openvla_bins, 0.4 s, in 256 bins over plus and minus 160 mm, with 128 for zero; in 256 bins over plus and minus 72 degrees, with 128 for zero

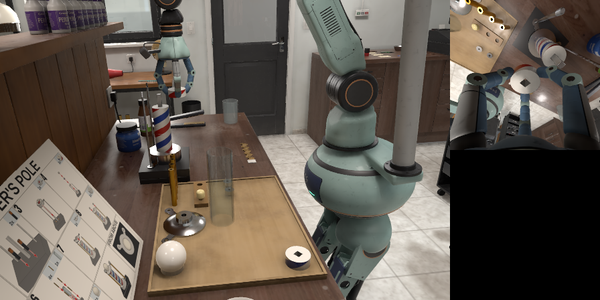R -138 -172 1001, 4 92 39, -21 -37 90, 44, tips 0 -30 146, 26 15 146, -26 15 146. Base. Camera 494, -3 -92 -39

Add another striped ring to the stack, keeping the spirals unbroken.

86 103 142 127 114 122 52 128 128 128 128 128 128 128 128 128 128 128 128
